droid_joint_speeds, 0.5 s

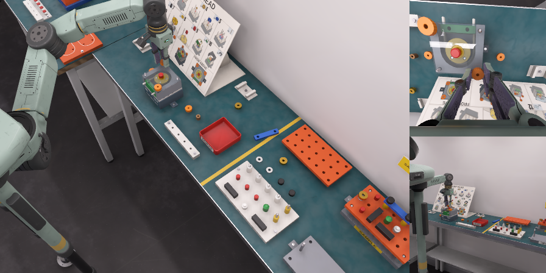R joints -38 104 79 84 76 102 147, 776 -54 120, 0 0 -100, 27 96 0, 23. Torso joints 569. Base. Camera 48 -783 1144, 44 34 -83, 58 -82 -3

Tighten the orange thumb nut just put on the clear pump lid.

[0.00, 0.00, 0.00, 0.01, 0.00, 0.00, -0.04, 0.72, 0.000, 0.000, 0.000, 0.000]
